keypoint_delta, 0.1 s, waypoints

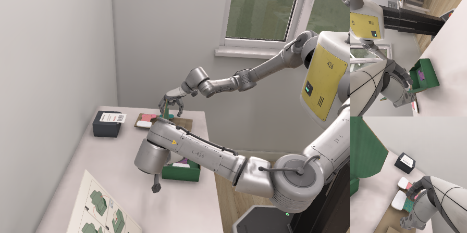R 23 717 1174, -2 100 0, -99 -2 14, 58, tips 13 13 134, 25 88 136, 7 88 136, -11 43 71. L 0 627 735, -33 67 66, -89 0 -45, 22, tips 15 -32 134, 25 -70 135, 6 -69 135, -11 -71 132. Base. Camera 1598, 3 53 85, 100 -6 0

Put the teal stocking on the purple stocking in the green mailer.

R478509523502501499493500502t500500500i501501500m500500500r500500500 L501500501502501500494501496t500500500i500500500m500500500r500500500 B500500499
